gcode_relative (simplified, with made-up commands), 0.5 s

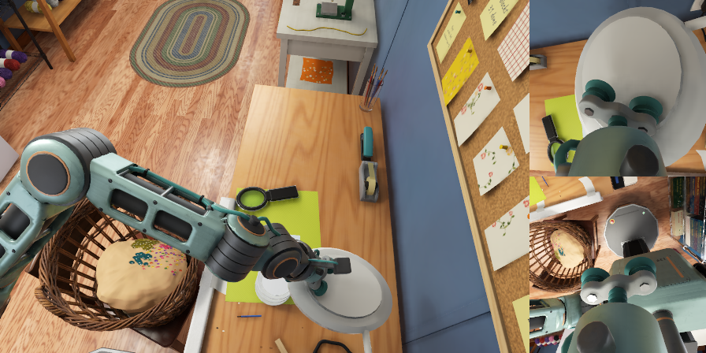R 311 61 643, 0 0 -100, 0 -100 0, 40. L 695 405 382, 57 14 -81, -28 -90 -34, 40. Camera 588 182 1030, -6 56 -83, 99 14 2

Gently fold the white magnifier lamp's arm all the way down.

T2 G91 G1 X-0.1 Y0.3 Z4.3
